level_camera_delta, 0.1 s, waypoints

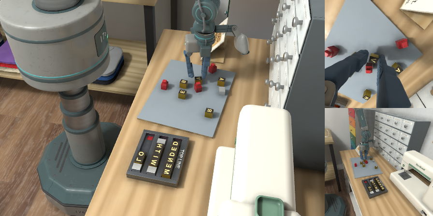R 119 774 960, 0 100 0, 100 0 5, 28. Camera 1581, -2 70 71, 100 2 0

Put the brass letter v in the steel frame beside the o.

R500508501500501499500
